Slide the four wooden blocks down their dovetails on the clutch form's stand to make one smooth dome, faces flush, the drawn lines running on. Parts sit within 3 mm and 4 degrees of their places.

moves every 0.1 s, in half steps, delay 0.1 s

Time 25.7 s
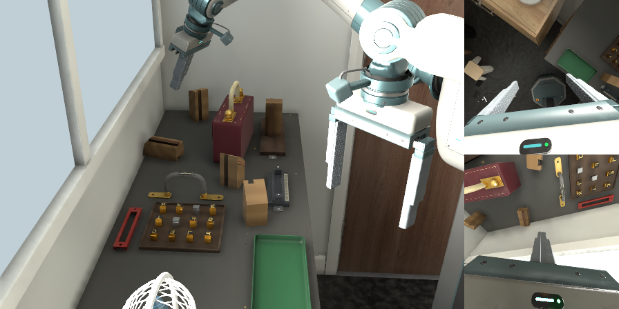C528 R459628584464591519452500412000e548552625 L550612416501600500437500578128e624559377

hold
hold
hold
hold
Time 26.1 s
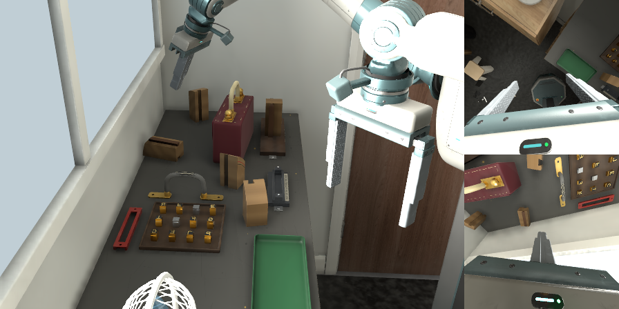C528 R459628585464591519452500412000e548552625 L550612417500600500438500578128e624558377

hold
R501512510500508498540
R498524520498520498540
R497536532495544493540
R498540536491568491540
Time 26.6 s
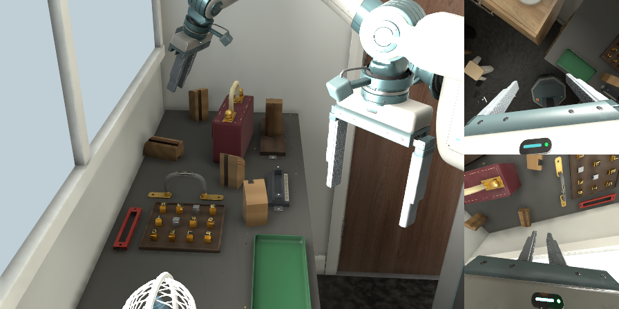C528 R459630586466592521447500415052e547553624 L550612417500600500438500578128e624558377

R503538534487588489532
R505538533485600488500e450506457
R505536529481606490500e454510459
R503536528481608492500
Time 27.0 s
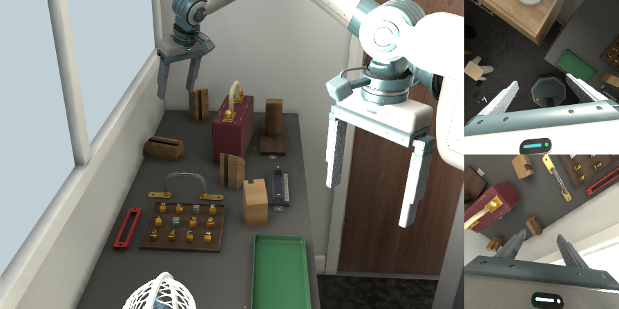C528 R459637592484595526413499450084e539554618 L550612417500600500438500578128e624558377

R502536524478608496500
R500536524480608500500
R498536524480608504500
R496536524479608506500e491528507
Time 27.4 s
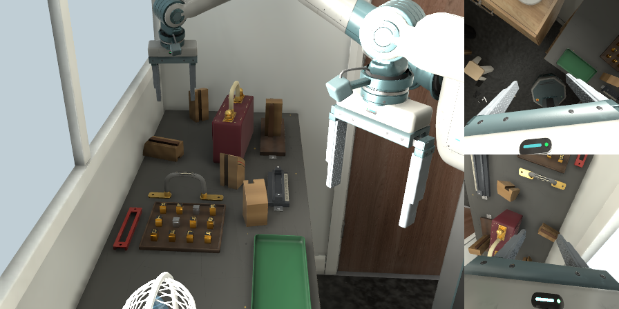C528 R458643596501598518400499510084e534559616 L550612417500600500438500578128e624559377

R496534524479608508500e500524516
R494532523481608512500
R492532525485608515500
R489532527486608517500e520512526
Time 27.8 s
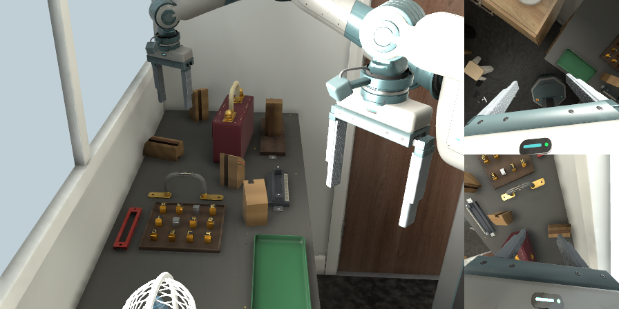C528 R457649600504600505425500566084e535563619 L550612417500600500438500578128e624558377

R487532529490608519500e522502522
R487532531492608519500e523490516
R489530533494608522500e519476508
R488532537498606522500
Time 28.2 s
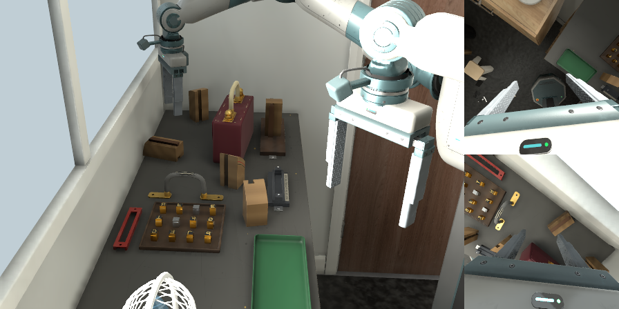C528 R454654605494600499476499597084e539562622 L550612417500600500438500578128e624558377

R488534541500594520500
R487538547502578516500
R486552557501552510500
R484566565
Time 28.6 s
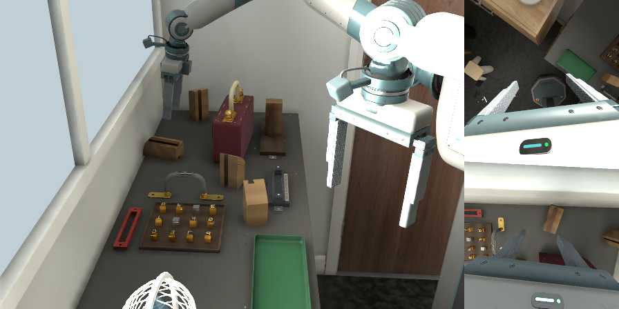C528 R452660612485599505528500596084e539560621 L550612417500600500438500578128e624559377

R484582561e481566512
R483588549
R487576529
R490558515
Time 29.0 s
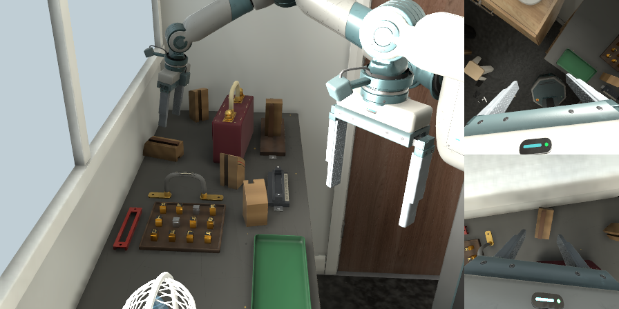C528 R449673621484599506535500594084e536571623 L550612417500600500438500578128e624559377

R495536506
R498522502
hold
hold
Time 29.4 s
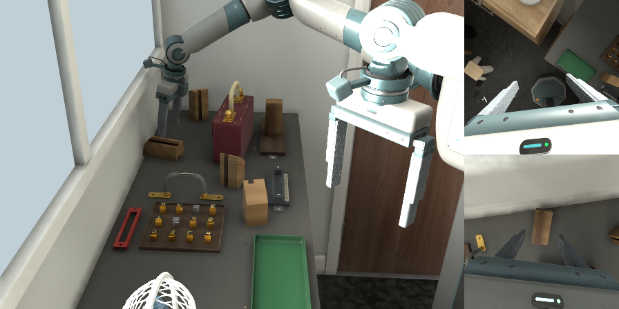C528 R448679623484599506535500594084e535576624 L550612417500600500438500578128e624559377

R502500500
hold
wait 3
R502516500
R500532500
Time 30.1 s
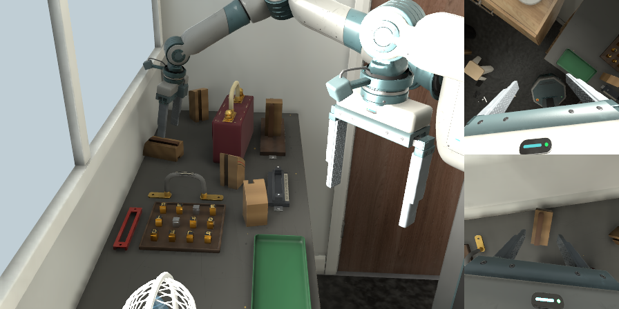C528 R447680623484598506535500594084e535576624 L550612417500600500438500578128e624559377

R498554502500502500500
R494566501e486554499
R494566503e488556499
R494558503
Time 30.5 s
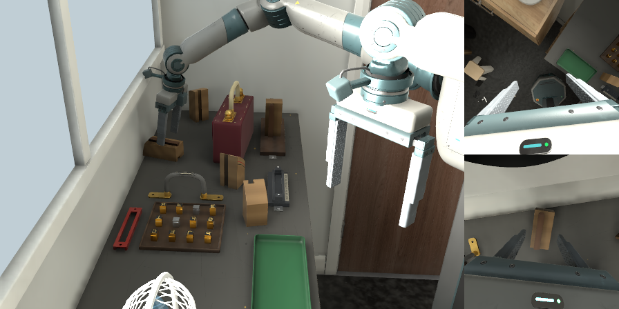C528 R446689623484599506536500593084e533584624 L550612417500600500438500578128e624558377

R496550504
R496546504
R496542504
R496538504
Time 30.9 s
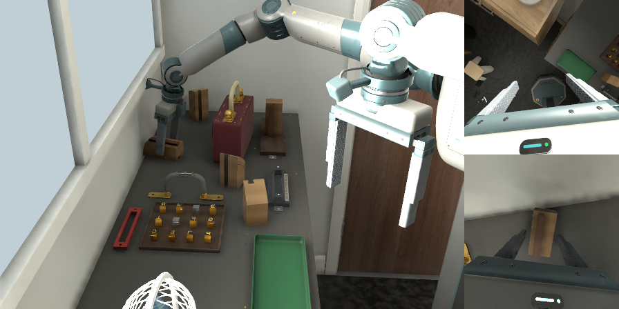C528 R445697623484599506536500593084e531592623 L550612417500600500438500578128e624559377

R498526502
hold
hold
hold
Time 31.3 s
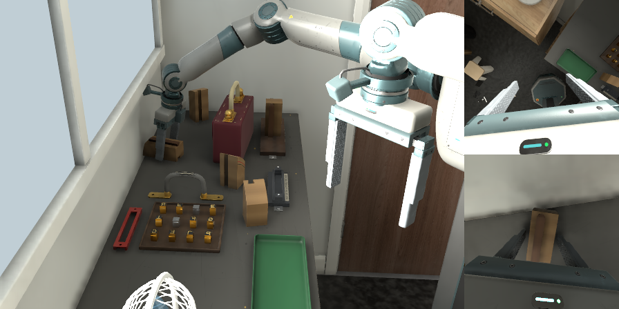C528 R445701624484599506536500593084e530593622 L550612417500600500438500578128e624559377

hold
R502500498500500500460
R502500498500500500460
R502500500500500500460
R502500500500500502490
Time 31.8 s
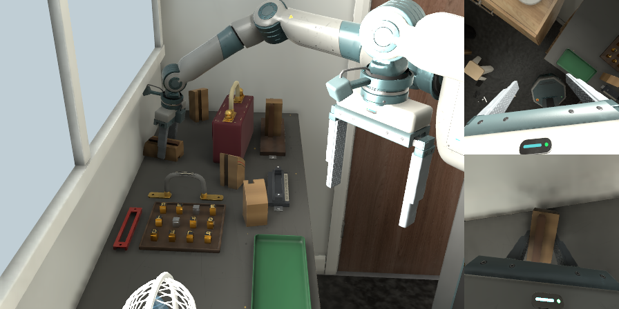C528 R445701624484599506536500593056e529593622 L550612417500600500438500578128e624559377

R506494499500500502490
R513486495500500500490e513490511
R519476492e515480513
R525466488500496500500e515456510
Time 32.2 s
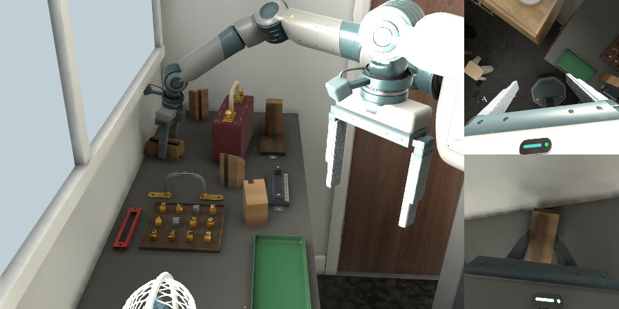C528 R446700623484599506536500593056e531592623 L550612417501600500438500578128e624558377

R531460487500488500500e516438506
R533458489502466500500
R531464493500438500500
R527472495500414500500
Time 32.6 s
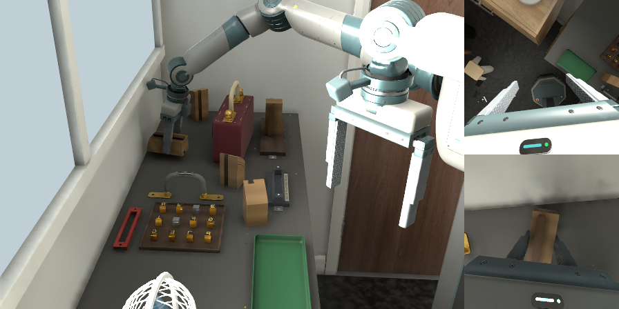C528 R450693621483598504521500598056e534582625 L550612417501600500438500578128e624559377

R522480496500398500500
R520484498502390500500
R520486502502386500500e516510518
R519490508502386500500e511520515
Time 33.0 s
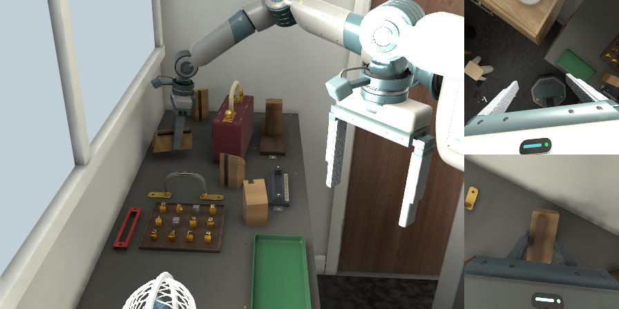C528 R453691621484598494462500593056e538583629 L550612417501600500438500578128e624559377

R519494512500386500500e505528511
R519500514500386500500
R519508514500384500500
R515512512500390502500
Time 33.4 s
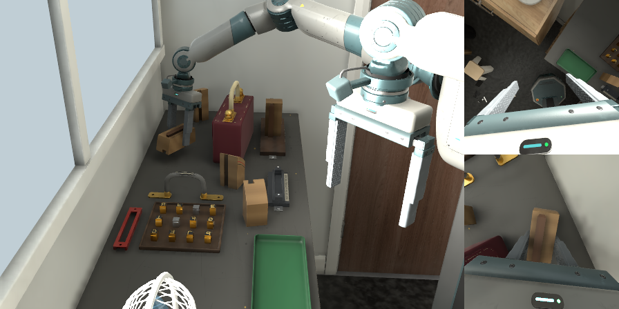C528 R456690623491599485414500551056e539588631 L550612417500600500438500578128e624558377

R513518507500398502500
R510526505500418502500
R508540505502448500500
R504546502502474500500
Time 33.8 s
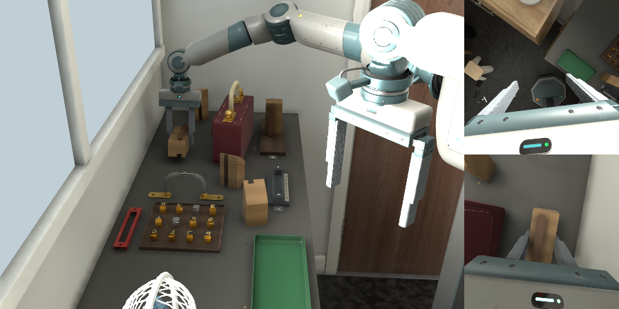C528 R457695624499598482400500504056e538599630 L550612417500600500438500578128e624558377

R504544502
R504530500
hold
hold
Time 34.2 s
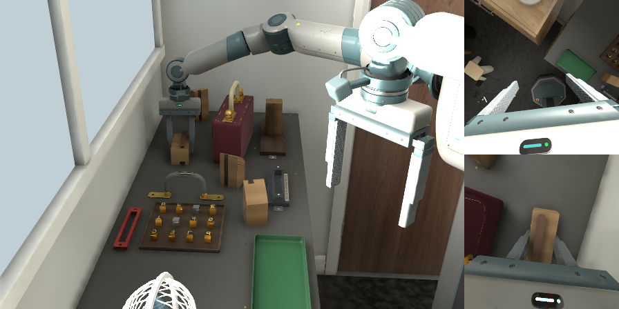C528 R458701624500599483400500500056e537604629 L550612417500600500438500578128e624558377

R502500500
hold
hold
R502500500500500500528
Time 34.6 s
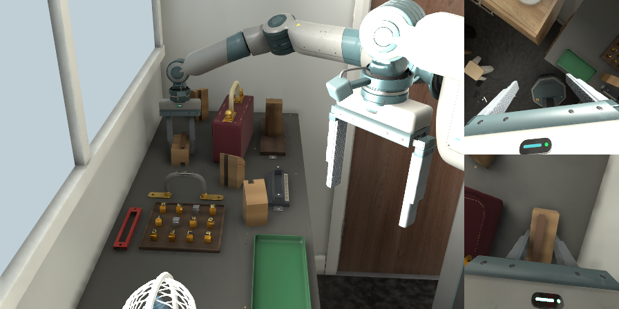C528 R458701624500599483400500500056e537604629 L550612417500600500438500578128e624558377

hold
hold
hold
R504500500502500500500
R504498498516500500500
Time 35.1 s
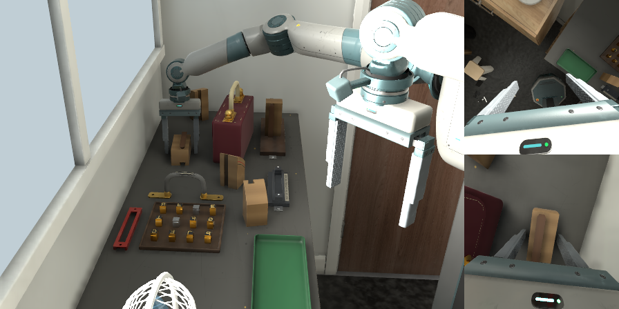C528 R458701624500599483400500500084e537604629 L550612417500600500438500578128e624558377

R504496498532500501500
R505492494550500501500
R503490494564498500500
R501490492576498501500
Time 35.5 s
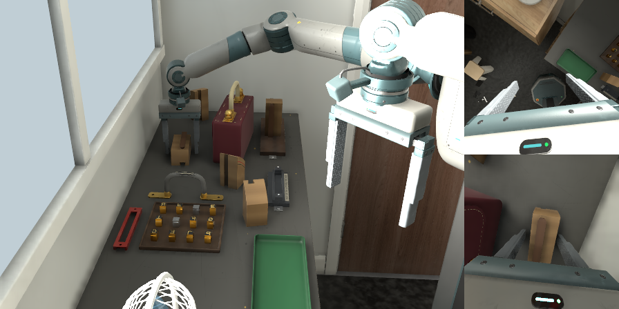C528 R458700624501600506400501499084e537603629 L550612417500600500438500578128e624558377

R499490494582500502500
R497492494588500503500
R497494494588500503500
R499498490580500502500
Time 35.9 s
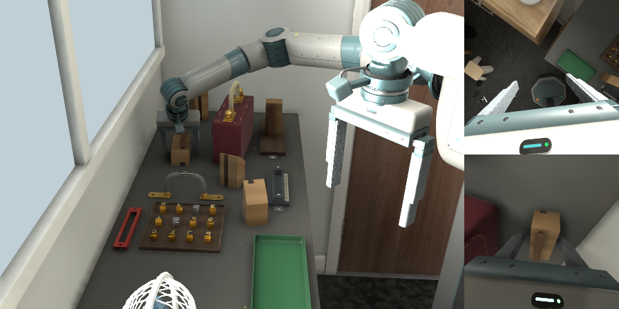C528 R458699623500586550400501499084e533618623 L550612417500600500438500578128e624558377

R499498490566500502500
R501498492544500502500
R502498496524500500500
hold
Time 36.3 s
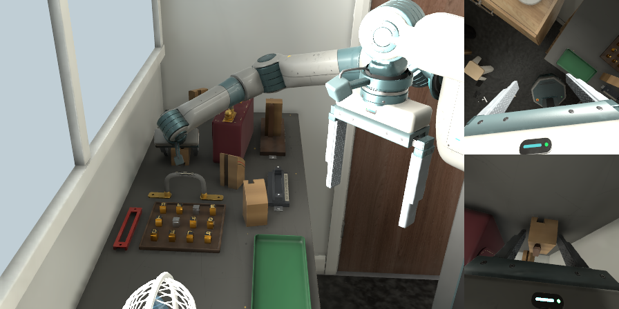C528 R457699621499568573400500499084e529630614 L550612417501600500438500578128e624558377

hold
hold
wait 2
R502500500500500500460
R502500500500500500460
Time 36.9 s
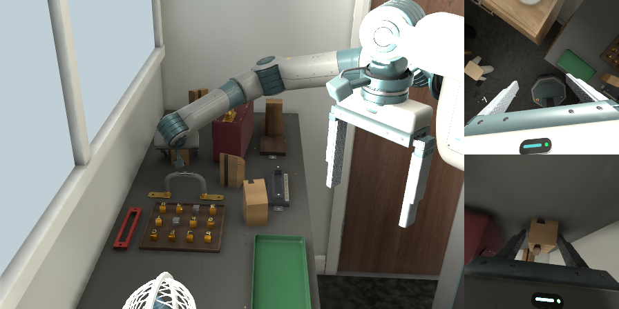C528 R458699621499567574400500499084e528631613 L550612417500600500438500578128e624558377

R502500500500500500460
R504500500500500502490
R504494500500500502490
R504478500500500500490
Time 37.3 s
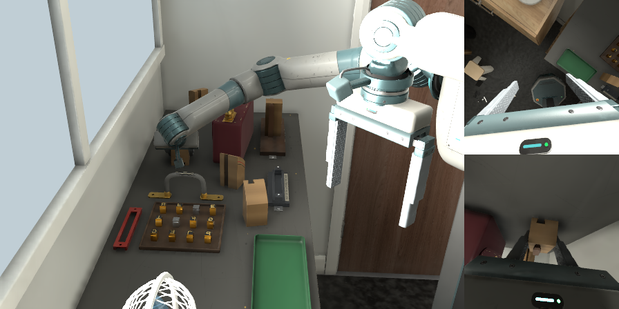C528 R458699621499567574400500499056e528630613 L550612417500600500438500578128e624558377

R504450502
R506412505
R509382509
R516362520494500501500
